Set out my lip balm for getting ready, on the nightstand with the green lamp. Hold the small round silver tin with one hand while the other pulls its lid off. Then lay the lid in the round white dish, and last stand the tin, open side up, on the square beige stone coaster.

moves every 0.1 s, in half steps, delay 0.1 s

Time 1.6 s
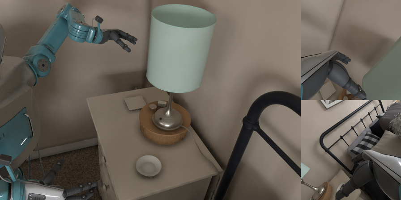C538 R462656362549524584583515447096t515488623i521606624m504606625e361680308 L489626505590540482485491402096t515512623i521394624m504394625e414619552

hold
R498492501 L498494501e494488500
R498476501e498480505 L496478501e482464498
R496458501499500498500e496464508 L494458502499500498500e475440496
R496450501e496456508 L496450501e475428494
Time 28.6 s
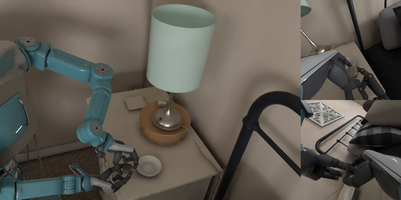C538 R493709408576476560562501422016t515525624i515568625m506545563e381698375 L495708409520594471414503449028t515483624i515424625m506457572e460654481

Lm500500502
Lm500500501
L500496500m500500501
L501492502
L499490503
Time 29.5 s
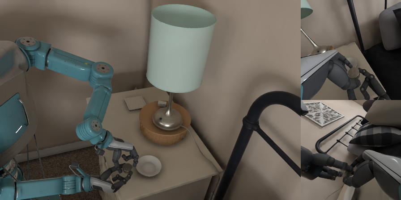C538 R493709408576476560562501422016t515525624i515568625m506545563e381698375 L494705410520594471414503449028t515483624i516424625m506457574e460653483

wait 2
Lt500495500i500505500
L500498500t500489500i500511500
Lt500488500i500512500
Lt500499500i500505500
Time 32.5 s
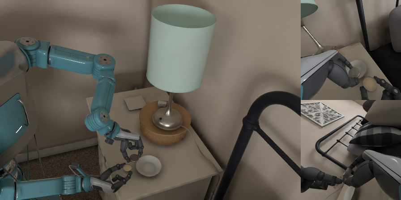C538 R493709408576476560562501422017t516525624i515568625m506546562e380698375 L503707423521594472417502444019t515478624i516432625m506455563e461650493

L538548539500486500500
L528538537499484498500
L520528531499486498500
L516516522500490500500
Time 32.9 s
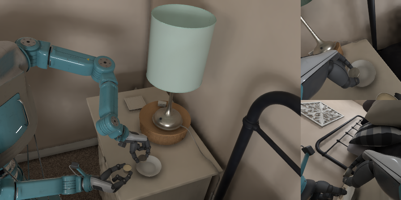C538 R493709408576476560562501422017t515525624i515568625m506546562e380698375 L509715430525593474423503436019t515478624i516432625m506455563e460653495

L509508512
hold
Lt504475493
hold
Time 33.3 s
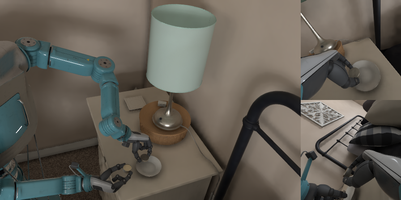C538 R493709408576476560562501422017t515525624i515568625m506546562e380698375 L510716432525594475424502434019t515478624i516432625m506455563e460654495

hold
L510508488
L522516477
L522524473
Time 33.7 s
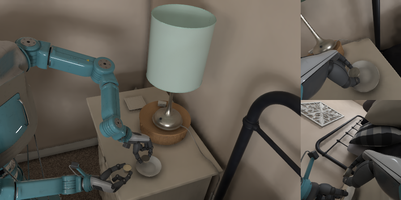C538 R493709408576476560562501422017t515525624i515568625m506546562e380698375 L513718430525594475424502434019t517478624i516432625m506455563e460655492

L520526478499500498500
L512524487
L505520496
L500512500
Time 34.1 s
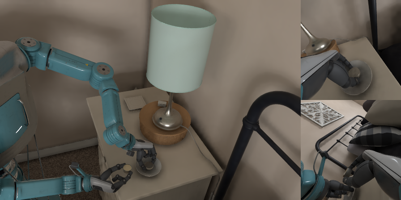C538 R493709408576476560562501422017t515525624i515568625m506546562e380698375 L515723427525593475424503434019t517478624i516432625m506455563e459657487

L500504500
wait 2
Lt501487497i501511497
L500498500t500501500i500501500
Li500499500
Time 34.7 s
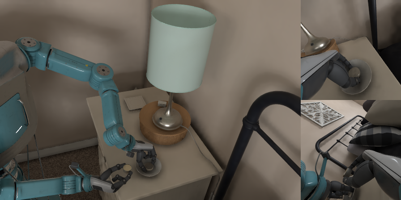C538 R493709408576476560562501422017t515525624i515568625m506546562e380698375 L515724427525593475424503435020t517478624i516431625m506455563e459657487

Lt500502500i500499500
Lt500501500i500498500
Lt500502500i500498500
Lt500503500i500497500
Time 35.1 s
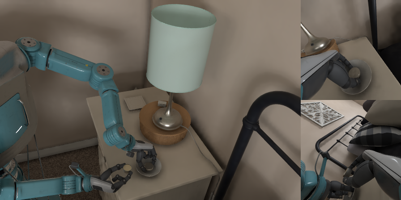C538 R493709408576476560562501422017t515525624i515568625m506546562e380698375 L515723427525593475425503434024t517481625i516428625m506455563e459657487

Lm500500501
L497488499t499503500i500496500m500501505
L495466498m500500506
L491442486500508500500t499501500i500497500m500500506
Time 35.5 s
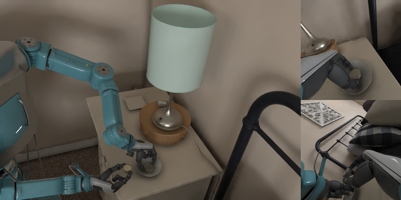C538 R493709408576476560562501422017t515525624i515568625m506546562e380698375 L515720426525593475425503434028t516484625i516424625m506456567e460656488

L485424471503520501500t499500500m500500506
L476416458503526501500m500501505
L463416452503526501500
L448434451501518502500
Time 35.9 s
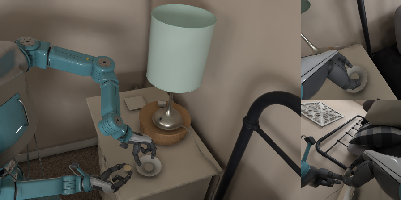C538 R493709408576476560562501422017t515525624i515568625m506546562e380698375 L510704419521594472415503447029t515484625i516423625m506457573e462648489

L432466454m500500501
L429500464501500502500
Rt502510498 L444522474
L466530483500498500500
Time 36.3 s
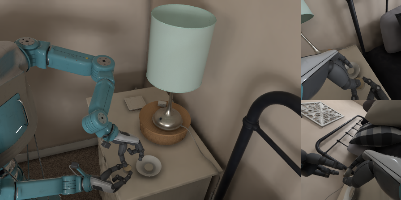C538 R493709408576476560562501422017t515525624i515568625m506546562e381698375 L497701411519594472414503450029t515484625i516423625m506457574e462647484

L481530490500498500500
L494522496
hold
L500502500
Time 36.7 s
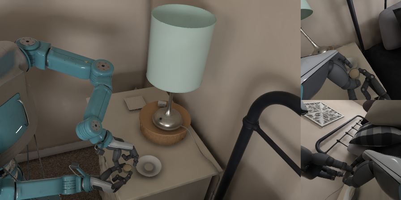C538 R493709408576476560562501422017t516525624i515568625m506546562e380698375 L494706409520594472414503449029t515484625i516423625m506457574e461650482

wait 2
Lt500497500i500502500
Lt500491500i500508500
Lt500494500i500506500
Lt500495499i500505499m500500499
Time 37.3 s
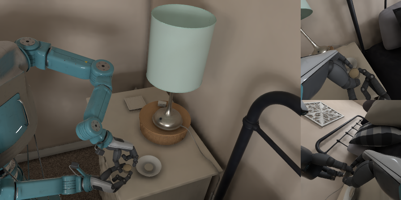C538 R493709408576476560562501422017t516525624i515568625m506546562e380698375 L494706409520594472414503449021t515478625i516428625m506457574e461650482

Lt500490498i500509498m500500497
Lt501485496i501514496
Li501512497m500500497
Lt501485496i502512497m500500497
Lt501486497m500500497
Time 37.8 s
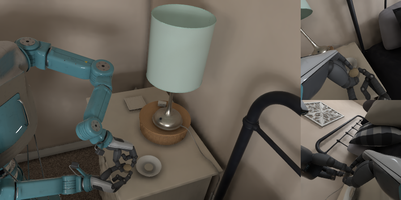C538 R493709408576476560562501422017t516525624i515568625m506546562e381698375 L494706409520594472414503449016t515475624i516432624m507457570e461650482

Rt500510498 Lm500500497
Lm500500497
Lm500500497
hold
Lm500500497
Rt500505499i501495499
Rt500499500i500499500
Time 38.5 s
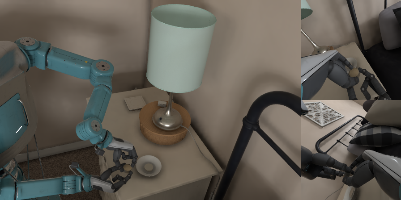C538 R493709408576476560562501422017t516525624i515568625m506546562e381698375 L494706409520594472414503449016t515475624i516432624m507456564e461650482

Ri500501500 Lm500499499
Rt500498500i500502500
Rt500498500i500502500
Rt500497500i500503500
Rt500496500i500504500m500499504
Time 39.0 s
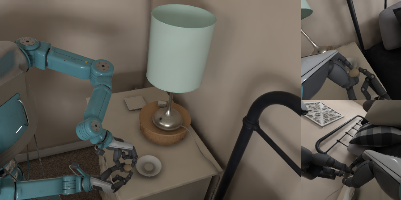C538 R493709408576476560562501422021t516522624i515571625m506546562e380698375 L494706409520594472414503449016t515475624i516432624m507456563e461650482

Rm500499506
hold
Rm500500506
Rm500500506
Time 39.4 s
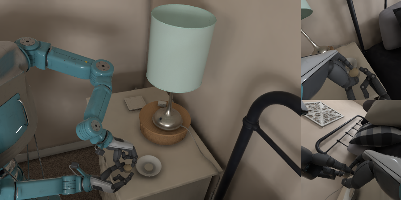C538 R493709408576476560562501422025t515519624i515575625m506544568e380698375 L494706409520594472414503449016t515475624i516432624m507456563e461650482

hold
Rm500499504
Rm500500501
Rm500499501
Rt499497500i500502500 L501498502
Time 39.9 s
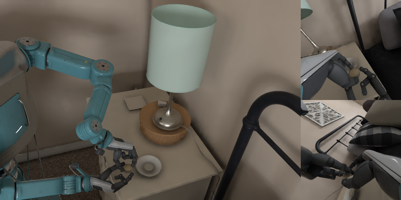C538 R493709408576476560562501422025t515519624i515575625m506544574e380698375 L494706409520594472414503449016t515475624i516432624m507456563e461650482

Rt499492500i500508500m500500501 L511486513
Rt500491500i500509500 L522476530
L518484560
R497500499 L506500585500498500500
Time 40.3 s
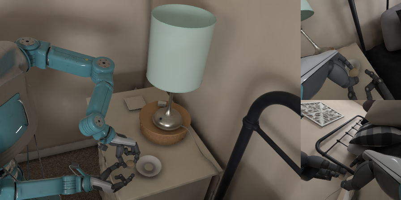C538 R493709408576476560562501422037t515511624i515583626m506544575e380698375 L497702416520594472414503449016t515475624i516432624m507456563e462648488

R485498493 L493516603
R469496486t500499500e466516472 L486524607500496500500
R459494481e457518465 L482528607
R455492480 L482528607501496502500
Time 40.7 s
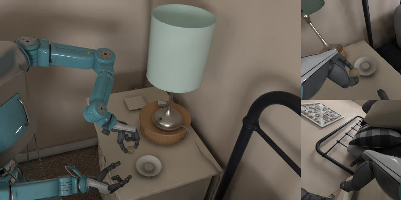C538 R488708405576476560562501422039t515509624i515584625m506544575e374701370 L495707438521594472415503447016t515475624i516432624m507456563e458648509

R456492480 L482528609501492502500
R457494482 L484526608500490500500
R464494483 L484524608500488500500
R474494488 L487522609501484502500
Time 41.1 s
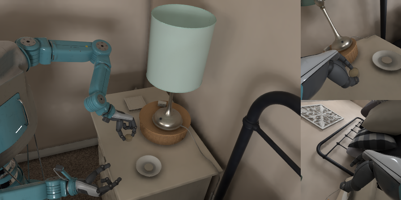C538 R480707401576477560562501422040t515509624i515584625m506544575e367704367 L492711458522594473418503443016t515475624i516432624m507456563e452648523

R485498495 L487518609503480501500
R495500498 L489516609502478499500
L489512610500474500500
L492510612500472500500
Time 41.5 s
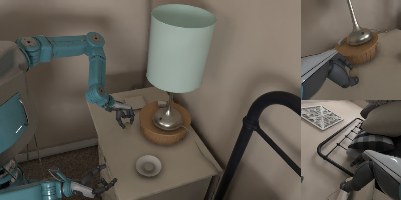C538 R478706400576476560562501422040t515509624i515584625m506544575e363705365 L488715484526594478429503430016t515475624i516432624m507456563e439645542

L496508610500470500500
L497504610501466502500
L498500611501464502500
L499498609502462499500
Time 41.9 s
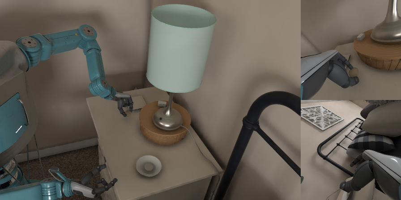C538 R478706400576476560562501422040t515509624i515584625m506544575e363705365 L488716507530594484447502415016t515475624i516432624m507456563e429641551

L502498606502464499500
L505496596500466500500
L505494583500470500500
L504494569502476499500
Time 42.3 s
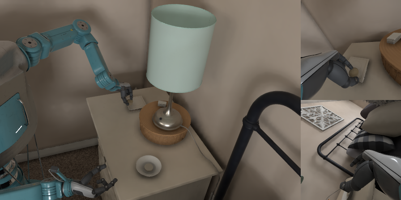C538 R478706400576476560562501422040t515509624i515584625m506544575e363705365 L488716526533594491467502406016t515475624i516432624m507456563e423638554

L504496552503482501500t502486497m500499499
L505496537501488502500
L502498518500492500500
L500498506
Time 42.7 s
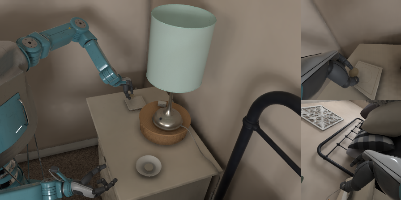C538 R478706400576476560562501422040t515509624i515584625m506544575e363705365 L489715536533594496479503402016t516475624i516432625m506455562e420637556

hold
hold
L516508496500502500500
L530518495
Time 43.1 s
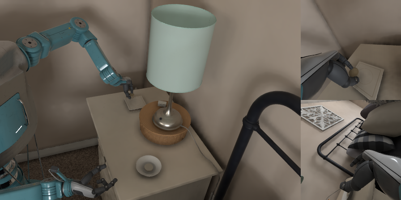C538 R477706400576476560562501422040t515509624i515584625m506544575e363705365 L490715536533594496479503402016t516475624i516432625m506455562e421637555

L535524496
L530526495
L518524498
L506520500
